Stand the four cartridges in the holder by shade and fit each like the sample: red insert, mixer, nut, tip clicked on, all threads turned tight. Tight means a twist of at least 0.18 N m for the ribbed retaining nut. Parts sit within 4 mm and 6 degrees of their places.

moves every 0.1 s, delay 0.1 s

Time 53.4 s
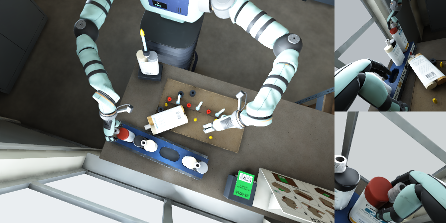C578 R452708271518598493462501408044t510510604i517566606m503567606e425668366 L551696281489598518587500550065t512499604i518421605m504422605e612660347

hold
hold
hold
hold
R499502503
R499509503
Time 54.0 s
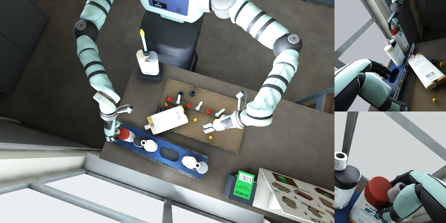C578 R452710271518598493462501408044t511510604i518566606m503567606e425670366 L551696281489598518587500550065t512499604i518421605m504422605e612660347

R500511503
R500510503t507543484 L499498502
R499507502
R499504503
R500500503
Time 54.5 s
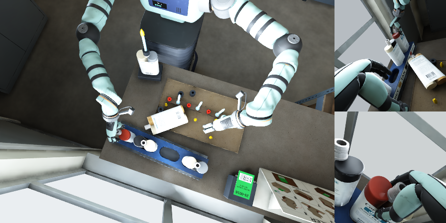C578 R452718271518598493462501408044t513510605i518566606m503567606e425674366 L551696281489598518587500550065t512499604i518421605m504422605e612660347

hold
hold
R500498503t503534490i499479495m500486496
Rt501512499i500493499m500495499
R499498503500499500500t500499500i500501500m500501500
R499498502t500499500i500501500m500501500
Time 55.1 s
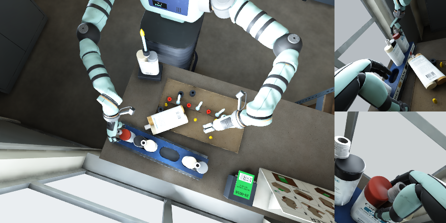C578 R452718271518598493462501407047t513508605i518567606m503568606e425674366 L551696281489598518587500550065t512499604i518421605m504422605e612660347

Rt500499500i500502500m500502500
R499496503t500499500i500502500m500502500
R498488503t500495499i500505500m500505500
R496479504499501500500t500492500i500510500m500510500
R495468505t500495500i499507500m500507500
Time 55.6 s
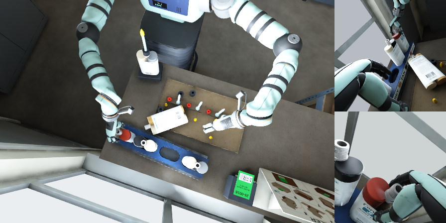C578 R451715271518598493462501407055t513504604i518572606m503572606e425673366 L551696281489598518587500550065t512499604i518421605m504422605e612660347

R495459507t500499500i499502499m500502499
R498456511t500502500i500498500e495477502
R502458515m500498500e493476504
R506468521i500499500
R510479527t500501500
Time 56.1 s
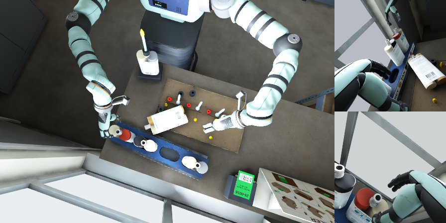C578 R451694276518598492462500408061t513502604i518576606m503576605e420663368 L551696281489598518587500550065t512499604i518421605m504422605e612660347

R510488526
R508495521
R504498513
hold
hold
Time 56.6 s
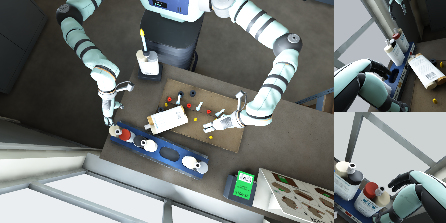C578 R455690286518598492462500408060t513503604i518575605m503576605e413659372 L551696281489598518587500550065t512499604i518421605m504422605e612660347

hold
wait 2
R499499501
hold
R499499501
hold
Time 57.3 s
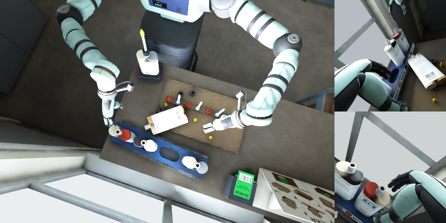C578 R455691286518598493462500408060t513503604i518575605m503576605e413659372 L551696281489598518587500550065t512499604i518421605m504422605e612660347

hold
B500501500
B500509500
B500524500
B500539500
B500548500
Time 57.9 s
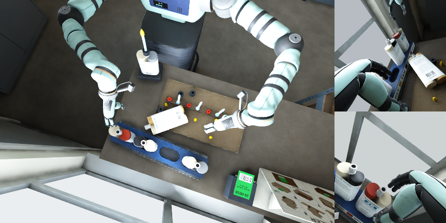C578 R457691285519598492462500408060t513503604i518575605m503576605e418659370 L553695280490598518587500550065t512499604i518421605m504422605e617660345

B501549500
B501543500
L494496503500501499500 B500530500
B500514500
hold
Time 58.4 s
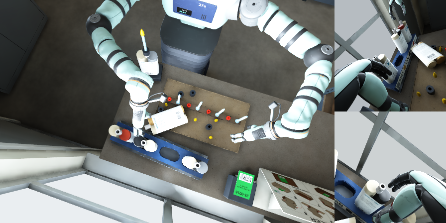C578 R484691276517598493462500408060t513503604i518575605m503576605e439659363 L580697271489598519587500549065t512499604i518421605m504422605e639660337

R493498504500500499500
L500499501
hold
hold
hold
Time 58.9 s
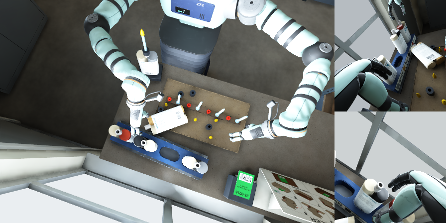C578 R482691277518598493462501408060t513503604i518575605m503576605e440659363 L578696272490598518587500549065t512499604i518421605m504422605e639660338

hold
hold
hold
R493489498497496500500t500503500i500498500m500498500
R487479494493492500500t500508500i500492500m500492500
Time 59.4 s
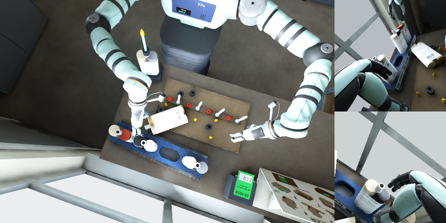C578 R482691277518598493462501408060t513503604i518575605m503576605e440659363 L578696272490598518587500549065t512499604i518421605m504422605e639660338

R479473494489487499500t500512500i500488500m500488500
R473473496486483499500t500512500i500489500m500488500
R472483500486483500500t500510499i500494499m500497499
R477498505487484500500t500499500i500498500m500498500
R485516510485482499500t500501500i500499500m500498500
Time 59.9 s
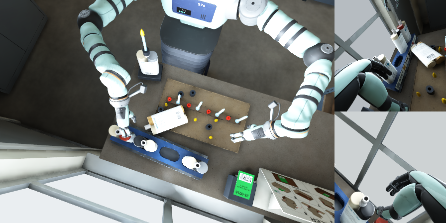C578 R471679273522595479485482403034t513516604i518562605m503563605e430661369 L578696272490598518587500549065t512499604i518421605m504422605e639660338

R491529513483480499500t501512498i500491499m500494499
R495535514484480499500t500501500i500499500m500499500
R499536513485481499500t499499500
R501536511487484499500t499495501
R502536510489487499500
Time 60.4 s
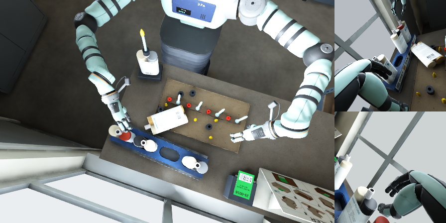C578 R466696279535585461521452415029t513519604i518560605m503561605e418685383 L578696272490598518587500549065t512499604i518421605m504422605e639660338

R504542511493491500500
R505549512496495500500
R507552513
R508553512
R509552511
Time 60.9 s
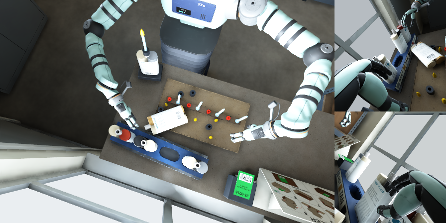C578 R469719284541581457530444423031t513517605i518561605m503561605e419701389 L578696272490598518587500549065t512499604i518421605m504422605e639660338

R508548510
R507539509
R505528507
R502514504
hold
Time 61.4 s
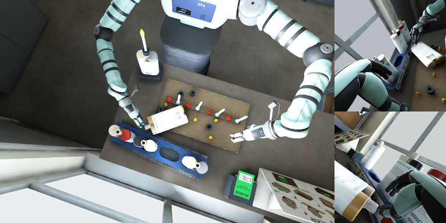C578 R472743288541581457530444423031t513517605i518561605m503561605e425715394 L578696272490598518587500549065t512499604i518421605m504422605e639660338

hold
hold
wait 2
R501498501
hold
R501498501
